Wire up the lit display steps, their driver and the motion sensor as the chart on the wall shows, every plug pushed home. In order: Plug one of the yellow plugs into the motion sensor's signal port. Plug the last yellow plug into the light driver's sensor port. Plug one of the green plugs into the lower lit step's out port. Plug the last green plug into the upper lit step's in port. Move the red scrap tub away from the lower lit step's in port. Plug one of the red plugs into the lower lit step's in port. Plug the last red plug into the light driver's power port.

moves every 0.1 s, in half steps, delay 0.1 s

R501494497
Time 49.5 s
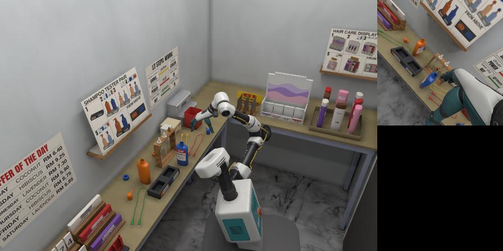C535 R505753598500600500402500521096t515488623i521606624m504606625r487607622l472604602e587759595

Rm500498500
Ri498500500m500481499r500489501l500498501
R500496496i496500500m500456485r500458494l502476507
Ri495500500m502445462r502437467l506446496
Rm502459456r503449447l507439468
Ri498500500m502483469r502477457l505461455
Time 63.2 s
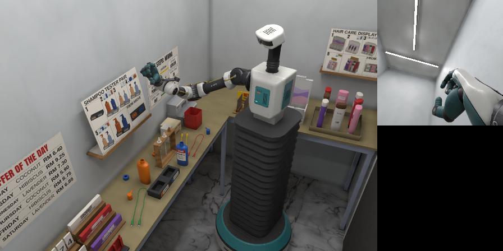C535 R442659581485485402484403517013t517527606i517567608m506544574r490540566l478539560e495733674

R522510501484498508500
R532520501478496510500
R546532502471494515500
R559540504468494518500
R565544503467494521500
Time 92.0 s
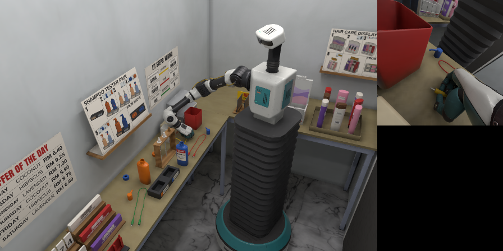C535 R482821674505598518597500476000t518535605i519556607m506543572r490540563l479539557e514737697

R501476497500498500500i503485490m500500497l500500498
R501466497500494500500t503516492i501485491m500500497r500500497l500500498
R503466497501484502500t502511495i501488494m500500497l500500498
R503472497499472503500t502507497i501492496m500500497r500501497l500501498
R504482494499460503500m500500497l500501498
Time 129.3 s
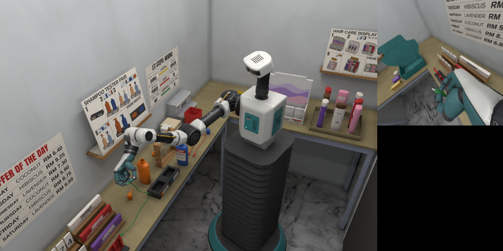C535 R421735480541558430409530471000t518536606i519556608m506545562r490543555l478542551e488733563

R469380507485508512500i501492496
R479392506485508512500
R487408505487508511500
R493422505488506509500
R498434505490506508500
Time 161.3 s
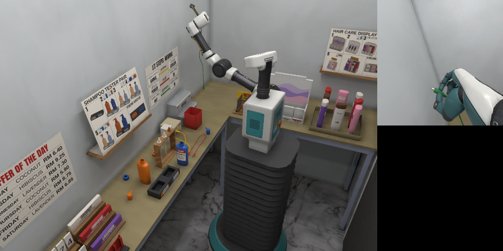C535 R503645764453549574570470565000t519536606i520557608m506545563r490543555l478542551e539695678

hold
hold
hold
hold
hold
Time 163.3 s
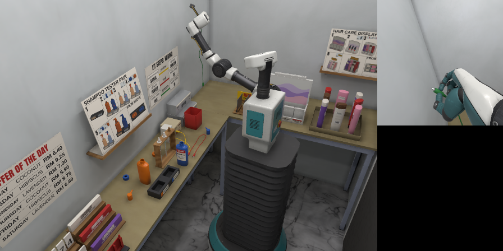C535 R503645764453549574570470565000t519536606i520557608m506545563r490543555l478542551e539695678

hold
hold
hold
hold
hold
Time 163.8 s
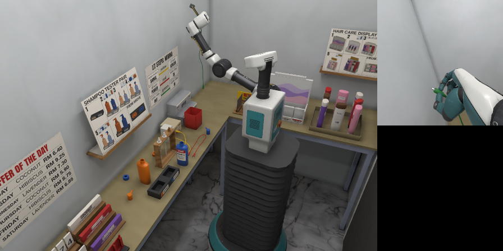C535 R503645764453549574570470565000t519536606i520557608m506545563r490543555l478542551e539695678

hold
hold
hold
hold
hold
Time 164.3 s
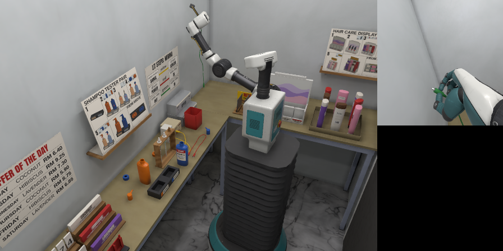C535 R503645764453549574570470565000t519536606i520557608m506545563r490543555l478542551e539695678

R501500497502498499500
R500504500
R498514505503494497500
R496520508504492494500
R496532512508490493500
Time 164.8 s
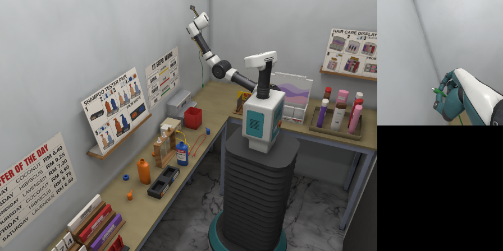C535 R503647765452548573568468566000t519536606i520557608m506545563r490543555l478542551e539697679

R495538515510488492500
R496548518511486489500
R496554518511486489500
R502564516511486489500
R507570514513486489500
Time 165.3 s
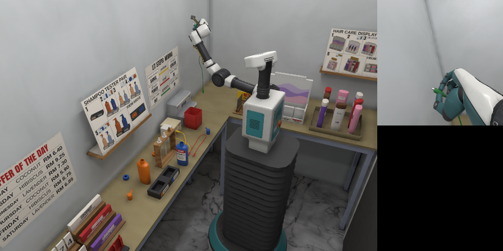C535 R501659770448546571558458570000t519536606i520557608m506545563r490543555l478542551e539713683

R512578515513484489500
R516580513511486489500
R521582509511488489500
R522578507511488489500
R525572504509490490500
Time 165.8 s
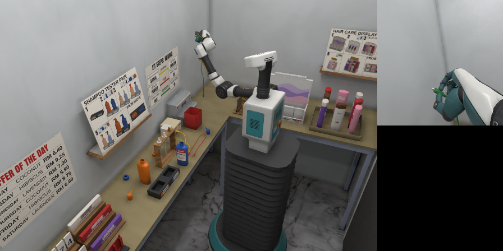C535 R504680774443544569544445571000t519536606i520557608m506545563r490543555l478542551e546737688

R526564501508494493500
R526556497504496494500
R527546492503498497500
R526536490501500497500t501508496i500491494
R526530488501502497500
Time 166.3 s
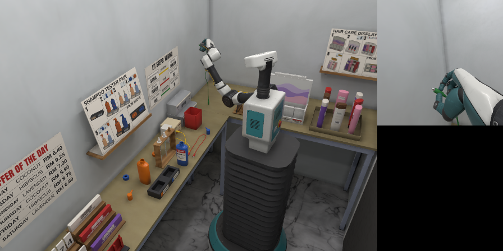C535 R511695774442544569538440570000t519536606i520557608m506545563r490543555l478542551e557755690

R522520490
R518514491500502500500
R511504494
R504500494
hold
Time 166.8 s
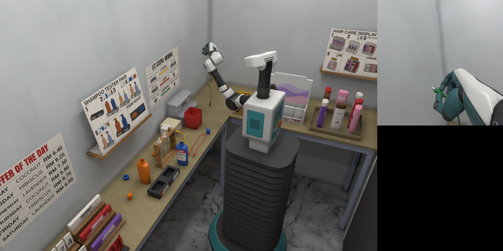C535 R515700773443544570539439569000t519536606i518556608m506545563r490543555l478542551e563761690

R500496496
hold
hold
hold
R501494497
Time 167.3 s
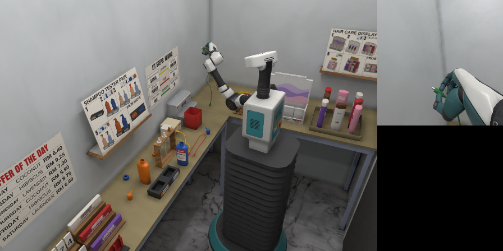C535 R515700773444544570539439569000t519536606i518556608m506545563r490543555l478542551e563761690

hold
hold
hold
R517500489500502500500
R536502482500504500500
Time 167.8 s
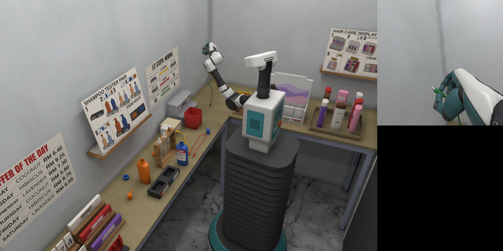C535 R515700773444544570539439569000t519536606i518556608m506545563r490543555l478542551e563761690

R557502475502506499500
R571500472502508499500
R585500464500510500500
R593502459499512498500t500510495i502490494
R594512454499512498500t500512493i502488492
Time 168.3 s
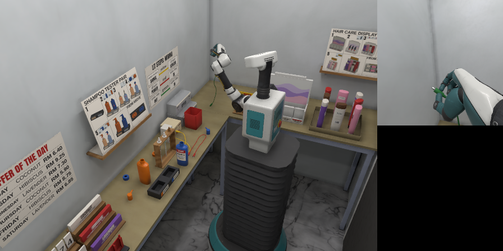C535 R532701767448544574543439566000t519536606i518556608m506545563r490543555l478542551e574767693

R589526452497514497500t500514492i503487491
R571550450494512496500t501516491i502485490
R547572448490510495500t502517490i500483488
R520588450486504497500t503518489
R498594454484500497500
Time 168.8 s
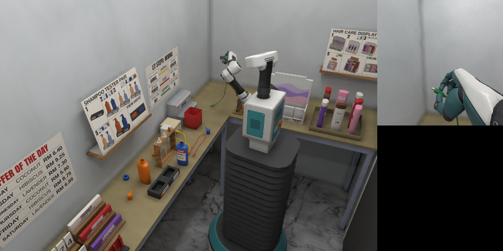C535 R551714756457548576548441565000t518536606i519556608m506545563r490543555l478542551e598773694

R481596454480494499500
R470594454475490503500t501516490i503484489
R465588453472484504500t500512493i502488492m500500499l500501499
R459584453470480505500t500509495i501491494
R455584455468478506500i501491494
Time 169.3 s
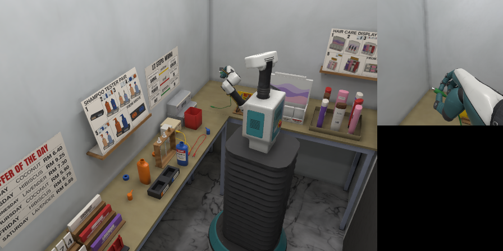C535 R545738744450561562542455579000t519536606i520556608m506545562r490543555l478542550e599786680

R450584459468478506500l501500500
R446586471465480504500t501508496i502491495m500500501
R442586483465484502500t501510495i502490494l501499501
R440586499465490498500t501512494i502488492
R439588508467494493500t501514493i502486491
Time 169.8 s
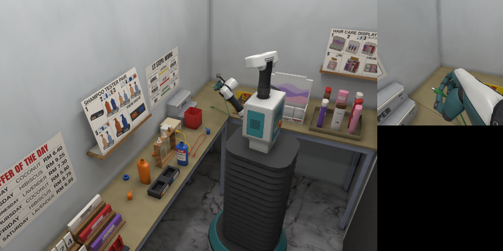C535 R532761736440573533529482594000t519536606i519556608m506545563r490543555l478542550e596793668

R445592514470498488500t501515491i502485489
R452596516473502484500t502517490i502483488
R463598516474504482500t502518489i502482487
R473598512473504478500
R484600508472504476500
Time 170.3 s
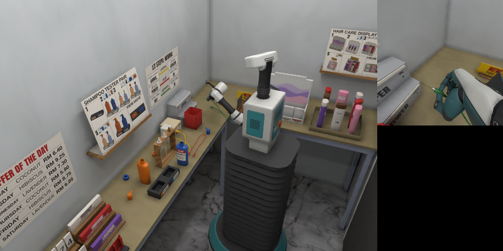C535 R520786739450586513529503596000t518536606i519556608m506545563r490543555l478542551e586792665

R491596505475504477500
R494588502476504481500
R498572501479504484500
R500554500484504487500
R502538499488502490500
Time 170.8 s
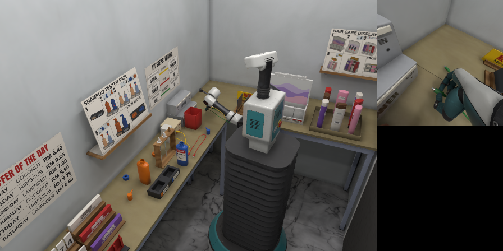C535 R518809740466594495533517593000t519536606i519556608m506545563r490543555l478542551e580790666

R501520497t502514492i503486490m500500499
Rt501509495i502490493l500501499
Rt501507496i502492495
hold
Rl500500501
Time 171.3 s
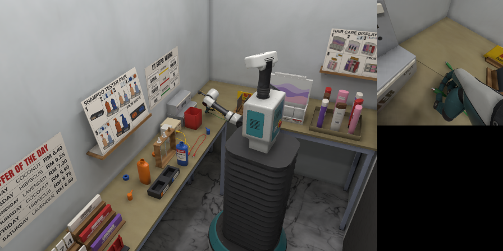C535 R519813740469595491535520592000t519536606i520556608m506545562r490543555l478542550e579789666

hold
hold
hold
hold
hold
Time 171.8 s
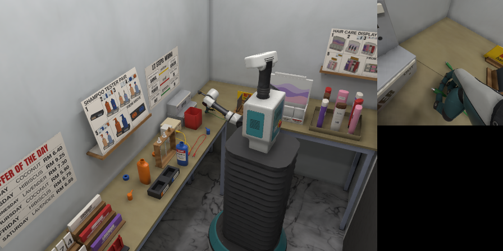C535 R519813740469595491535520592000t519536606i520556608m506545562r490543555l478542551e579789666

hold
hold
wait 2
R496496500
R476496511500502500500
R455496521500504500500
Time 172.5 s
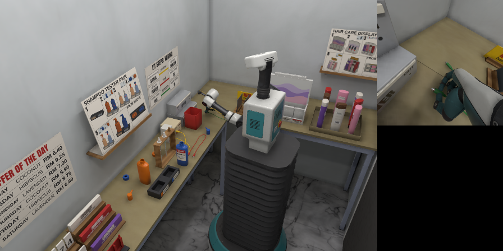C535 R518813740469595491535520592000t519536606i520556608m506545562r490543555l478542551e578789666

R444496527502506499500
R445496525t501509496i500491494m500500501
R455496521500504500500t501511495i501489493
R465494515t501512493i502488492
R479496508t501512494i502489493
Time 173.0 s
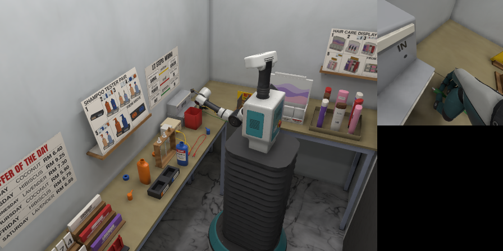C535 R505814747469595492538520590000t519536606i519556608m506545563r490543555l478542551e566781670

R487494505t501508496i502492495m500500499
R493496503
R493494503i497491494
R492496501
R492496501t502509496m500500501
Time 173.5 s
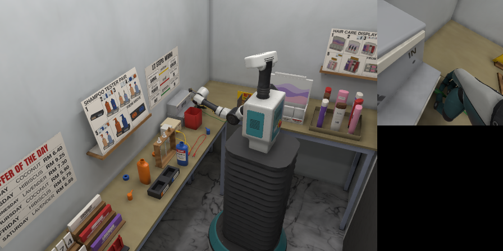C535 R502813748469595492538520590000t519536606i518556608m506545562r490543555l478542551e562778671

Rt501509495i502491495
Rt501511494i502490494
Rt502513493i503488493
Rt502515491i503486491
Rt502517490i503485490
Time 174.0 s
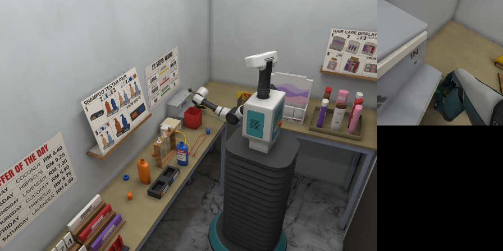C535 R502814749469595492538520590000t518536606i518556608m506545563r490543555l478542551e562778671

R496494500503502501500t503519488i504483488
R492494501502506499500i504482488
R487492500499508498500
R487488500499510498500
R485490501500508500500
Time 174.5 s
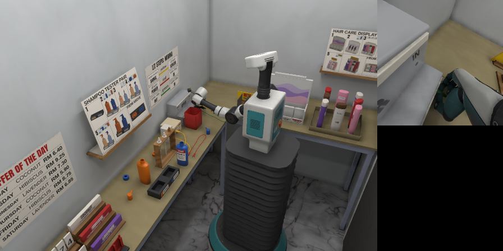C535 R501813749470595493542520588000t518536606i519556608m506545563r490543555l478542551e560776671

R485494499500506500500
R485496501
R488498502
R491498503
R493498505
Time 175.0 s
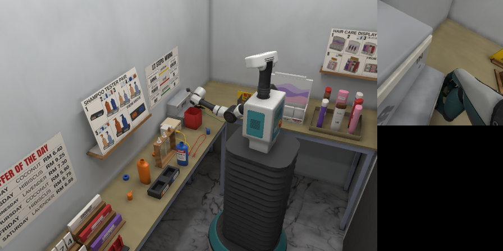C535 R500814749470595494546520587000t517536606i518556608m506545563r490543555l478542551e558774672

R493496505
R493494505
R491492505
R490492502
hold
hold
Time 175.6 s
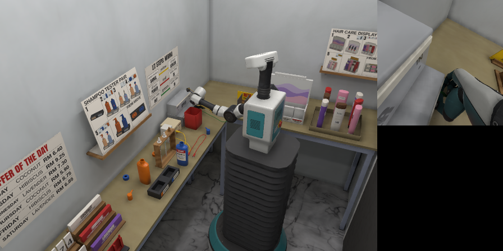C535 R500813749470595494546520587000t517536606i518556608m506545563r490543555l478542551e558774672

R496496500
R499496498
R506496498501494502500
R509496497501490502500
R509496495501492502500
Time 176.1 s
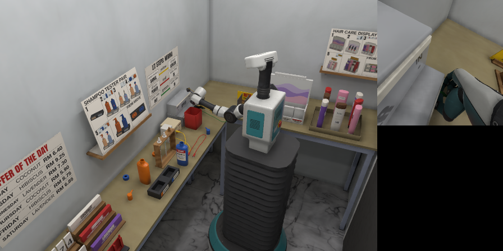C535 R500813749470595494544520587000t517536606i518556608m506545563r490543555l478542551e559775672

R507496495
hold
hold
R501496497t501510495i502490494
R497496499t499500500i500499500
Rt500498500i500502500
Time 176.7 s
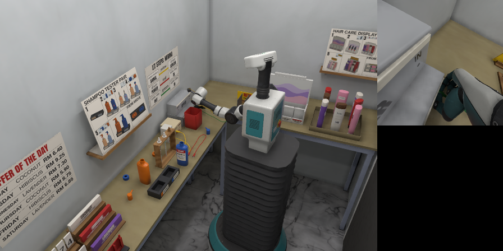C535 R500814749469595493541520589000t519536606i519556608m506545563r490543555l478542551e560777671

Rt500496500i499504500
R505490496t500490500i499512499m500499503r500499502l500499501
R513478495t499490500m500499506r500498506l501498505
R529468491t499495500i499507499r500499504l501499503
R537466486t499500500i500501500m500500506r500497504l501498505
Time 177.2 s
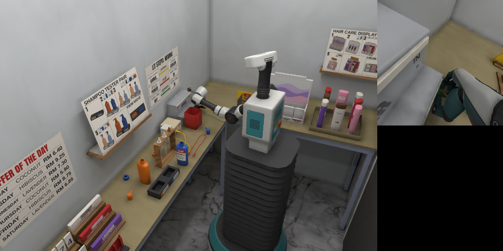C535 R501812749469595493541520589014t518526606i517566608m506544566r490542558l478541552e560777671

R529476487m500500505r500499505l500500503
R512488493t500501500m500499505l500500502
R501496497t500501500r500501503l500500502
Rr500500502
hold
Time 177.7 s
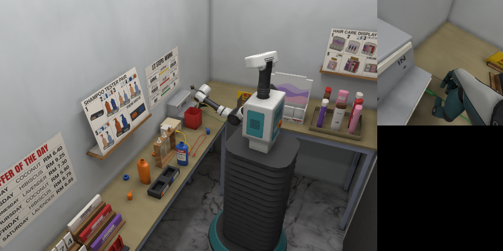C535 R506808748469595493541520589014t517526606i517567608m506543574r490540565l478540557e564779671

hold
R541496519507508497500l501499501
R581496540514518493500
R601498552517524489500
R593498549515524490500
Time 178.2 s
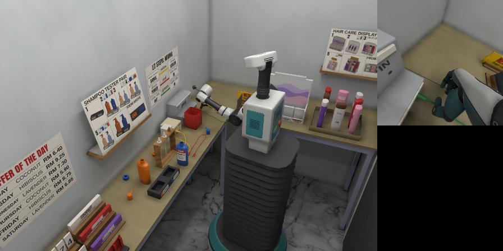C535 R514808752471596499547515587013t517527606i517567608m506543574r490540566l479539559e569781673

R581498540514522491500
R568496532512518491500
R552496525508512493500
R539496520507508495500
R523496511
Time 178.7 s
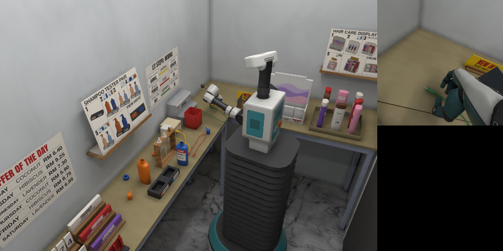C535 R533808763479597514561502579013t517527606i517567608m506543574r490540566l479539559e579783677

R510496503
hold
hold
hold
R487512505500502500500
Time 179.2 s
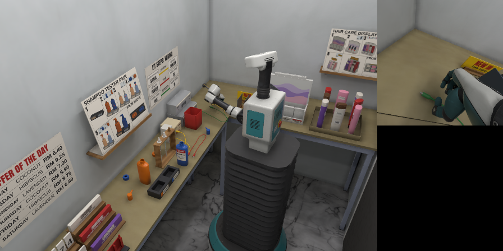C535 R536808765480597516563500578013t517527606i517567608m506543574r490540566l479539559e581783678

R474526512500504500500
R469536514
R474532512502502499500
R485530506500502500500
R496526500
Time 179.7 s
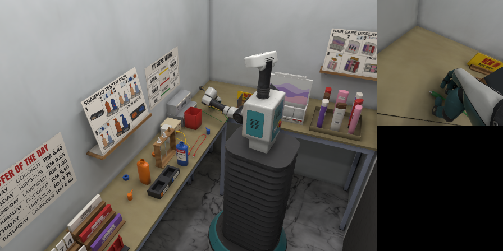C535 R530816768481597516564500577013t517527606i517567608m506543574r490540566l479539559e575780678

R501520497
R503516497
R501510497
R501508497
hold
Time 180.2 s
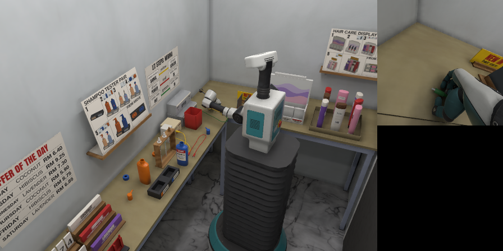C535 R530821768481597516565500576013t517527606i517567608m506543574r490540566l479539559e574780678

hold
Rt500505500i500495500
R501498497
Ri500495500
Ri501495500
Ri501495500
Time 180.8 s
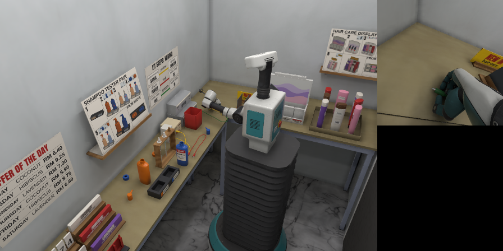C535 R530821768481597516565500576007t517531606i518563608m506543574r490540566l479539559e574780678

Rt500501500i501495500
Rt500503500i500495500
Rt500504500i500495500
Rt500501500i500499500
Rt501504498i501496497m500500498r500500498l500500499
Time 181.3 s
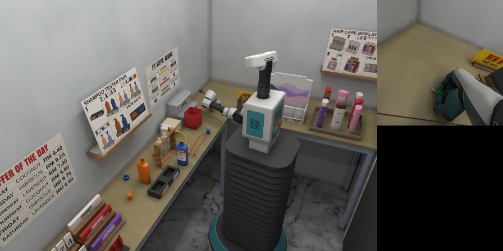C535 R530821768481597516565500576001t517533606i518557608m506543574r490540566l479539559e574780678

Rt501507496i502493495m500500497r500500497l500500497
Rt501508496i502492495m500500497l501500497
Ri501492497m500500497r500500497
Rt500504499i500495499m500500497r500500497l501501497
R499496498t500503500i500496499m500500497
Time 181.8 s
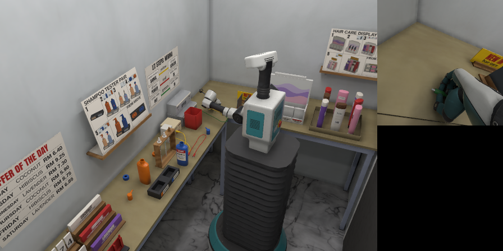C535 R530821768481597516565500576000t518535605i520556607m506543571r490540563l479539557e574781678

R499498498t500504499i500495498m500500497r500500497l500500498
Rt501505498i501494497m500500497r500500497l500500498
Rt501506497i501493496m500500497l500500498
Rt501507496m500500497r499501498l500501498
Rt501508496i502492495m500501498
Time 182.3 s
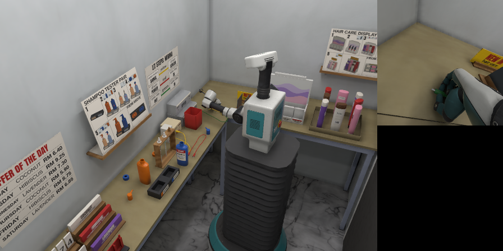C535 R530821768481597516565500576000t518534606i519556608m507543566r491540558l479540553e574780678

Ri502491495m500501498l500501499
R499494498t502513493i503487492m500501499r500502499l500501500
R499486498t502517490i503484489
R499474496t502516491i503485490l500501499
R498460494t501512495i502488494m500501499r500501499
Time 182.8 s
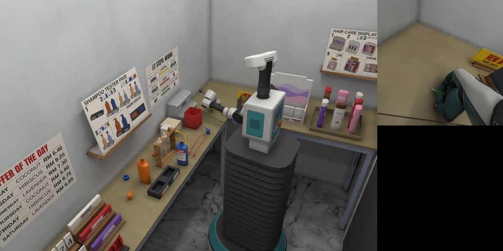C535 R530821768481597516565500576000t518535605i519555607m507544563r490542557l478541552e573780678

R491450488500496500500t501508497i502492496
R479442478499492498500
R463440463499488496500
R448440451499484496500i500491495
R440442443499482496500
